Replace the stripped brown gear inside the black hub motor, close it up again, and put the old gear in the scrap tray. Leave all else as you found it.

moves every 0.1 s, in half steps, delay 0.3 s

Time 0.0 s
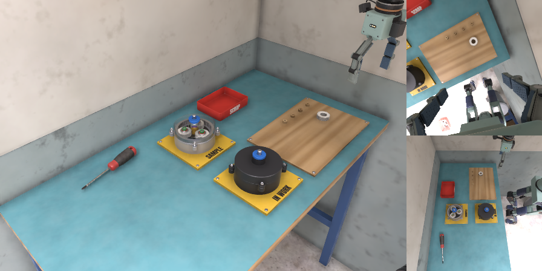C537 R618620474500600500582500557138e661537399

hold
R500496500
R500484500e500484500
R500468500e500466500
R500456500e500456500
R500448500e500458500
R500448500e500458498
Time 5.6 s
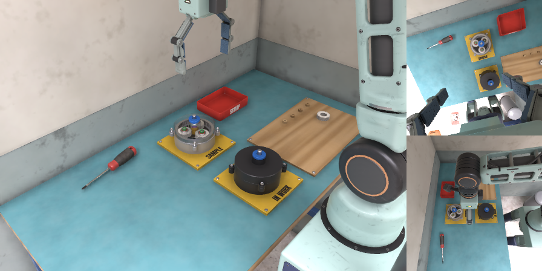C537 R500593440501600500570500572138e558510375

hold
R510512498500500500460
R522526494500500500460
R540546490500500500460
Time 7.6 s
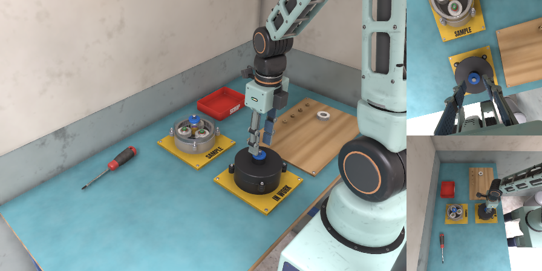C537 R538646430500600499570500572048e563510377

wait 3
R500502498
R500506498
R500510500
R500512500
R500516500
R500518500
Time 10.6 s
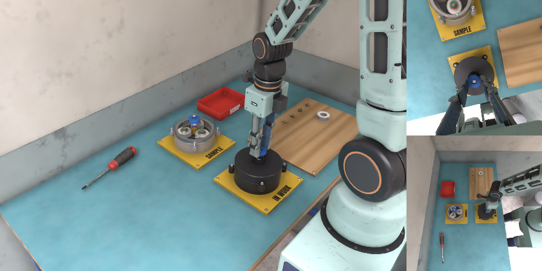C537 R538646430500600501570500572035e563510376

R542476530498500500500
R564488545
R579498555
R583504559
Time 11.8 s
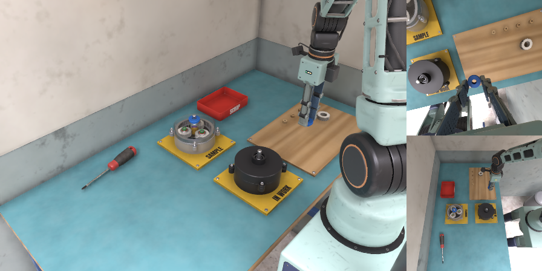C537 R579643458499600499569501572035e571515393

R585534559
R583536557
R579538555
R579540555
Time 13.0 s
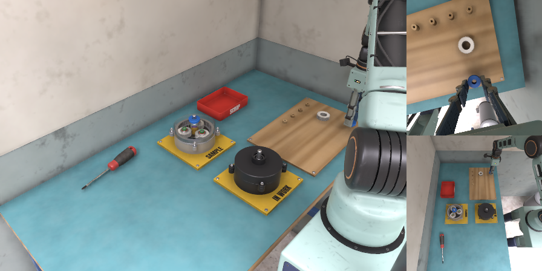C537 R622669489499600499570501572035e592544426

R500504500
hold
hold
hold
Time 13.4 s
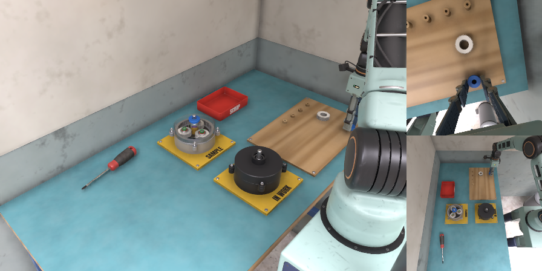C537 R623672488500600500570501572035e592546427

hold
hold
hold
R498490500
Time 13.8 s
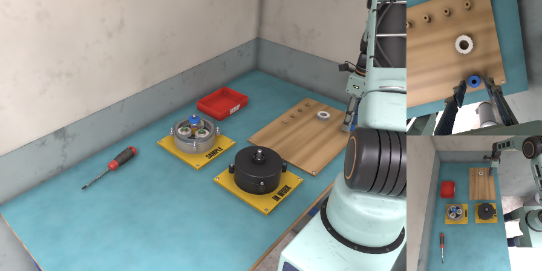C537 R622672489500600500570501572048e592546427

R496478498500498500500
R480466494500494500500
R460458492500490500508
R432460489500484500500
R412468483500478500500
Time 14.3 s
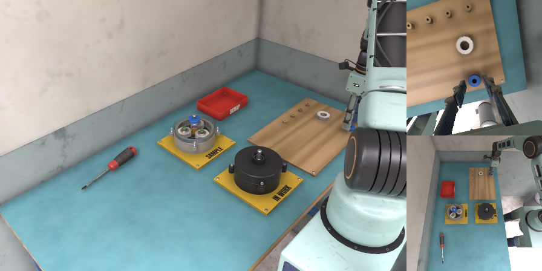C537 R622668488500600500569500573048e591543425

R402472481500474500500
R400474481500474500500
R398478479498472500500
R396480479498474500500
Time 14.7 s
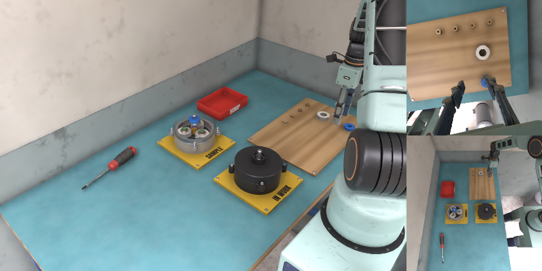C537 R606660485500600500558500581056e583534419

R398480479500474500500
R394482479500472500500
R396484479498472500500
R396486481498474502500
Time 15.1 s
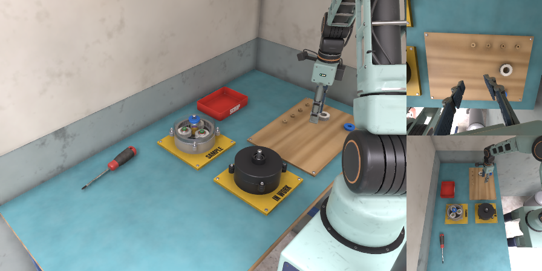C537 R584655481500600500541500591056e574528413

R398486481500474502500
R396486479500472500500
R394486479498472500500
R396486479498474500500
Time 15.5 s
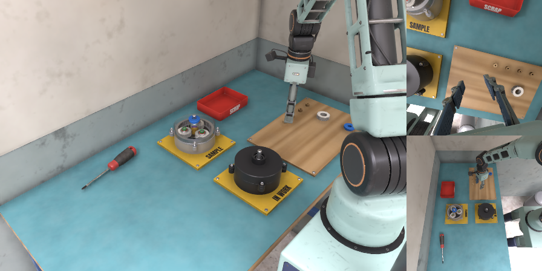C537 R561652477500600500521500598056e566525409

R396486479500474502500
R396486479500472502500
R396486479500472500500
R394486479500472500500
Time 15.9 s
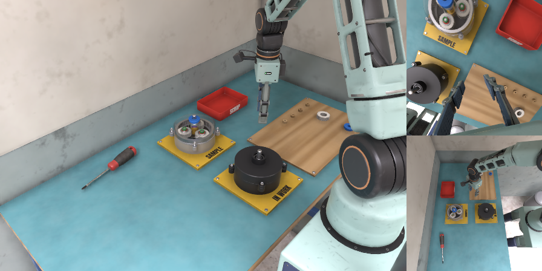C537 R539649472501600500501500600056e558524406

R398488481500474502500
R398492481500474502500
R396496479500474500500
R394498479500472500500
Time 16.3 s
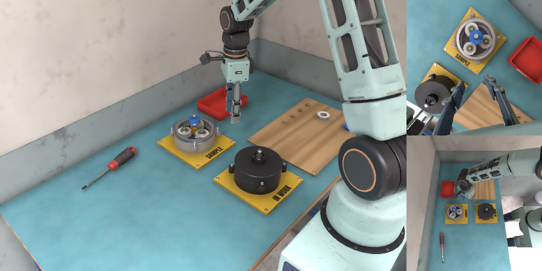C537 R516646467501600500480500598056e551525405

R394502479500472502500
R400510481500474502500
R400520479500474500500
R400530481500474500500
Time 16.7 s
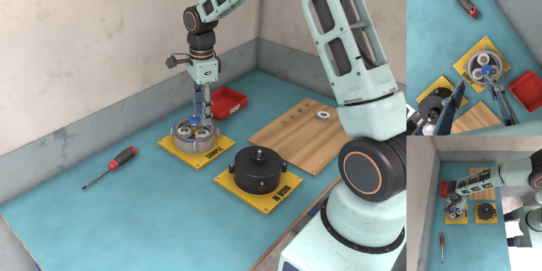C537 R493645463501600500460500592056e541530406

R402538481500474502500
R404540481500476502500
R402540481502474502500
R404540483502476502500
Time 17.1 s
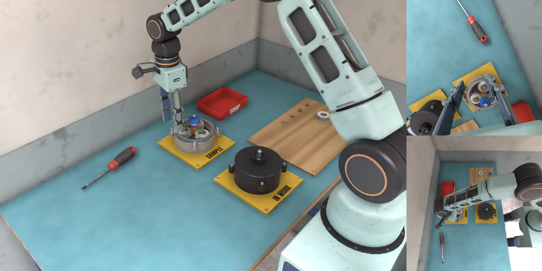C537 R472650459501600500443501582056e529540409

R408538483500476502500
R416534483500478502500
R438526487502484502500
R460516492502490502500
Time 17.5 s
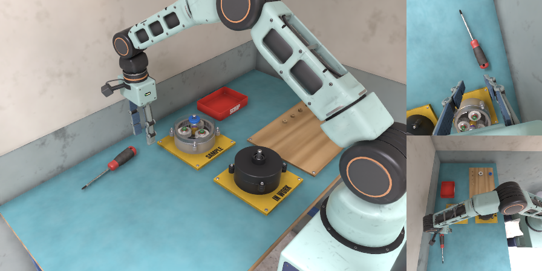C537 R451659455501600500429501570056e516555411

R480506498
R494502500500498500500
hold
hold
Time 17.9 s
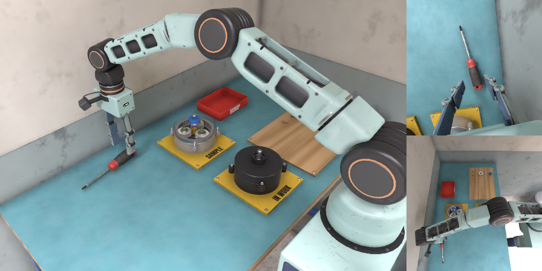C537 R438664452500600500422500562056e510565410

hold
hold
hold
hold
R500504500
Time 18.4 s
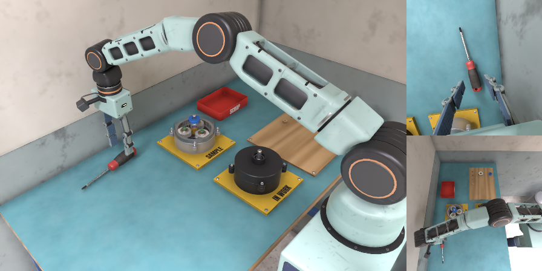C537 R438664452500600500421500562056e510565410

R500510500500498500500
R500516500500496500500
R500524500
R500530502500498502500
R500534502
R502532500
